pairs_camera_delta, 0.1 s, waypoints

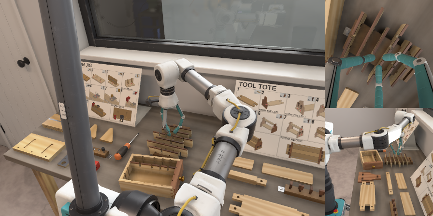R 38 106 1190, 8 84 54, 40 -53 75, 19, tips 0 -16 199, 14 8 200, -14 8 200. Base. Camera 831, -9 -83 -55

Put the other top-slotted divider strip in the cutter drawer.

position x=+9 y=-3 z=+20 rotation rx=+0.8 ry=+0.7 rz=+0.0 grip=-1 thumb thumb_x=+0 thumb_y=+0 thumb_z=+0 index index_x=+0 index_y=+0 index_z=+0 middle middle_x=+0 middle_y=+0 middle_z=+0 | base forward=+0 left=+0 turn_left=+0.0
